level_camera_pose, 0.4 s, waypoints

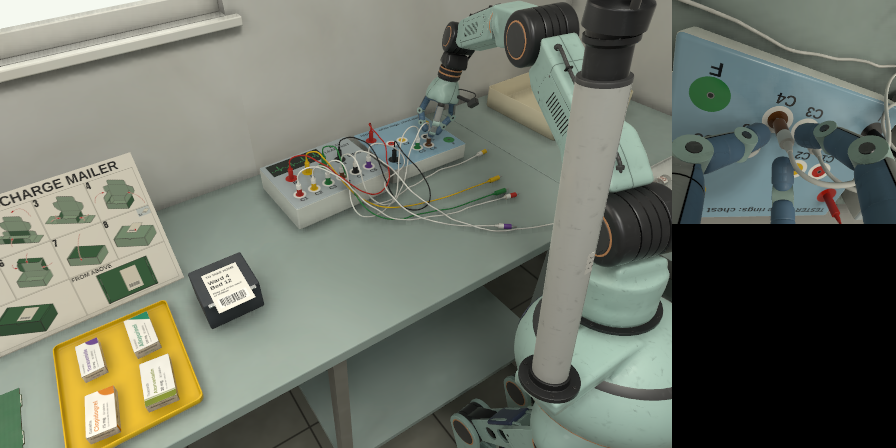R 230 685 1180, -23 97 -10, -91 -25 -32, 22, tips 0 -21 147, 16 8 146, -16 8 146. Base. Camera 785, -4 65 76, 100 6 0
R558671545477597490409475468022t500500500i500500500m500500500 B500500500

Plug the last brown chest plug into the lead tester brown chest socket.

R557670545487599495407486467024t500501500i500502500m499501501
